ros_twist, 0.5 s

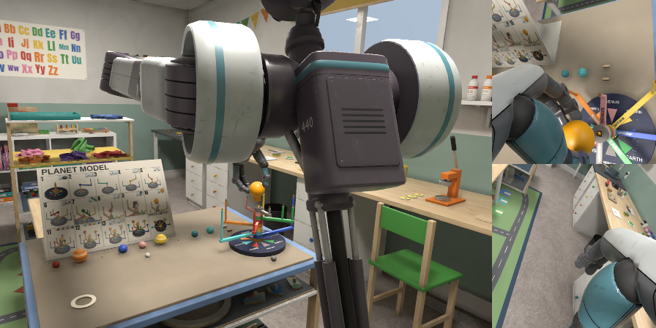R 884 -410 352, 1 0 -100, 100 0 1, 119, tips 21 -14 152, 30 130 154, 6 130 155. L 556 -65 229, -29 -25 -92, -54 -75 37, 43, tips 22 -26 153, 34 -88 154, 9 -89 155. Camera -546 316 536, 94 -29 -20, -29 -96 3

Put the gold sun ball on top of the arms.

right_twist: {linear: {x: 0.000, y: 0.000, z: 0.000}, angular: {x: 0.00, y: 0.00, z: 0.00}}
right_gripper: {position: 0.119}
right_thumb: {thumb_x: 0.000, thumb_y: 0.000, thumb_z: 0.000}
right_index: {index_x: 0.000, index_y: 0.000, index_z: 0.000}
right_middle: {middle_x: 0.000, middle_y: 0.000, middle_z: 0.000}
left_twist: {linear: {x: 0.019, y: -0.022, z: -0.031}, angular: {x: 0.01, y: -0.01, z: 0.00}}
left_gripper: {position: 0.028}
left_thumb: {thumb_x: 0.000, thumb_y: 0.000, thumb_z: 0.000}
left_index: {index_x: 0.000, index_y: 0.000, index_z: 0.000}
left_middle: {middle_x: 0.000, middle_y: 0.000, middle_z: 0.000}
